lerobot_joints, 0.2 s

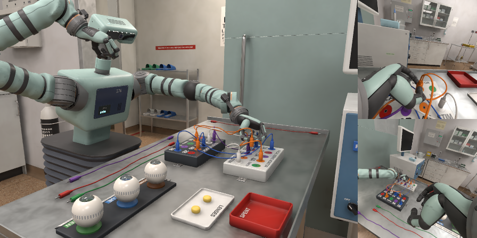R joints 112 113 -47 124 -83 89 -145, 381 -241 1190, 0 50 -87, 100 -1 0, 10, tips 14 23 90, 15 56 91, 5 36 63. L joints 99 24 -72 44 83 -30 86, 774 -64 944, 17 -78 -60, -98 -21 -1, 1, tips 14 -30 91, 16 -49 92, 5 -38 52. Torso joints 155. Base. Camera 1016 -870 1194, -52 83 -21, 85 53 0
{"right_j1.pos": 111.8, "right_j2.pos": 112.9, "right_j3.pos": -46.9, "right_j4.pos": 123.6, "right_j5.pos": -83.2, "right_j6.pos": 88.7, "right_j7.pos": -144.7, "right_grip.pos": 13, "right_thumb_x.pos": 14.1, "right_thumb_y.pos": 23.2, "right_thumb_z.pos": 90.3, "right_index_x.pos": 14.7, "right_index_y.pos": 55.6, "right_index_z.pos": 91.4, "right_middle_x.pos": 5.2, "right_middle_y.pos": 36.4, "right_middle_z.pos": 62.8, "left_j1.pos": 98.6, "left_j2.pos": 23.9, "left_j3.pos": -72.3, "left_j4.pos": 44.3, "left_j5.pos": 83.0, "left_j6.pos": -30.3, "left_j7.pos": 86.4, "left_grip.pos": 1, "left_thumb_x.pos": 14.5, "left_thumb_y.pos": -29.6, "left_thumb_z.pos": 90.6, "left_index_x.pos": 15.9, "left_index_y.pos": -48.9, "left_index_z.pos": 92.1, "left_middle_x.pos": 5.4, "left_middle_y.pos": -37.6, "left_middle_z.pos": 52.4, "t1.pos": 154.9, "forward.pos": 0.0, "left.pos": 0.0, "turn_left.pos": 0.0}

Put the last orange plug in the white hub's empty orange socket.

{"right_j1.pos": 111.8, "right_j2.pos": 113.1, "right_j3.pos": -47.0, "right_j4.pos": 123.8, "right_j5.pos": -83.1, "right_j6.pos": 88.5, "right_j7.pos": -144.7, "right_grip.pos": 12, "right_thumb_x.pos": 14.0, "right_thumb_y.pos": 23.2, "right_thumb_z.pos": 90.3, "right_index_x.pos": 14.5, "right_index_y.pos": 55.7, "right_index_z.pos": 91.7, "right_middle_x.pos": 5.4, "right_middle_y.pos": 36.5, "right_middle_z.pos": 62.5, "left_j1.pos": 99.0, "left_j2.pos": 24.5, "left_j3.pos": -75.0, "left_j4.pos": 47.4, "left_j5.pos": 78.5, "left_j6.pos": -29.9, "left_j7.pos": 92.8, "left_grip.pos": 0, "left_thumb_x.pos": 15.9, "left_thumb_y.pos": -38.7, "left_thumb_z.pos": 86.3, "left_index_x.pos": 16.6, "left_index_y.pos": -40.1, "left_index_z.pos": 87.5, "left_middle_x.pos": 5.4, "left_middle_y.pos": -37.7, "left_middle_z.pos": 52.3, "t1.pos": 155.4, "forward.pos": 0.0, "left.pos": 0.0, "turn_left.pos": 0.0}
